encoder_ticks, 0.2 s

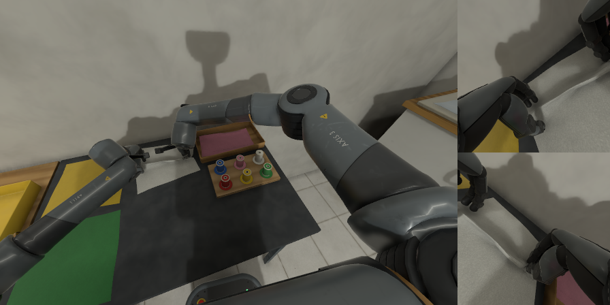R joints 88 24 -96 66 -117 51 -110, 634 68 7, 0 0 -100, 99 10 0, 0, tips 18 38 122, 24 50 123, 6 43 122, -14 43 56. L joints 25 52 -39 106 24 -66 56, 615 251 7, 3 2 -100, -99 -10 -3, 40, tips 17 -19 124, 26 -76 125, 6 -75 124, -13 -40 67. Torso joints 616. Base. Head -12 48. Camera 127 -16 553, 65 -14 -74, -21 -98 0
3052,2325,958,2802,712,2623,802,0,18,38,122,24,50,123,6,43,122,-14,43,56,2328,2644,1602,3255,2321,1295,2684,40,17,-19,124,26,-76,125,6,-75,124,-13,-40,67,616,0,0,2048,1912,2595

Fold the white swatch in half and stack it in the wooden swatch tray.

3051,2325,958,2801,712,2622,802,0,21,64,109,23,38,117,6,33,115,-14,43,56,2326,2641,1600,3250,2317,1300,2684,41,17,-18,124,26,-75,125,6,-75,124,-13,-41,66,616,0,0,2048,1913,2595
